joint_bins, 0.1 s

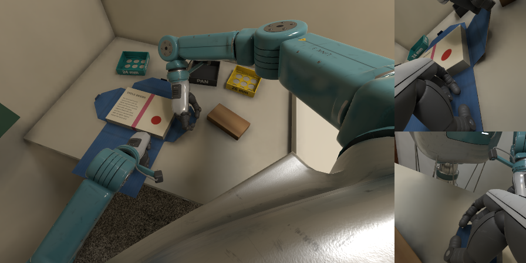R joints 76 24 -92 58 117 -100 -89, 408 -186 44, -38 -27 -89, -65 76 4, 11, tips 18 28 107, 18 64 108, 6 45 63. L joints 26 14 -56 110 3 -74 33, 405 -13 -3, 4 -2 -100, -87 49 -5, 11, tips 17 -28 106, 17 -66 108, 6 -43 74. Torso joints 307. Base. Head -29 60. Camera 125 -33 546, 44 -25 -87, -49 -87 0

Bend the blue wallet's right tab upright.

129 119 127 113 129 119 127 0 128 128 128 128 128 128 128 128 128 128 128 128 128 128 128 128 32 128 128 128 128 128 128 128 128 128 128 128 128 128 128 128
